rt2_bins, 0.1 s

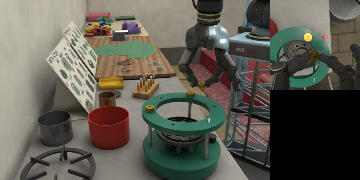R 627 16 250, -8 -7 -99, -63 77 0, 18, tips 0 -23 175, 30 94 177, 0 19 177, -30 95 176. Base. Camera 1301 381 540, -66 -64 -39, -68 73 -3

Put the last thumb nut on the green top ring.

0 143 141 132 129 128 150 249 128 128 128 128 128 128 128 128 128 128 128 128 128 128 128
